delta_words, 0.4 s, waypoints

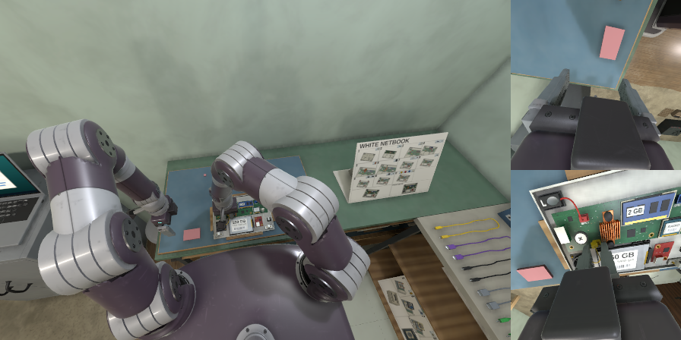R -119 811 329, 0 100 0, 99 0 16, 20. L -323 729 277, 0 100 0, 15 0 -99, 94. Base. Camera 853, 0 81 58, 100 0 0

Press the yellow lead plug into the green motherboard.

R away 1 tipaway 0 close 17 L right 0 tipaway 0 B500500500
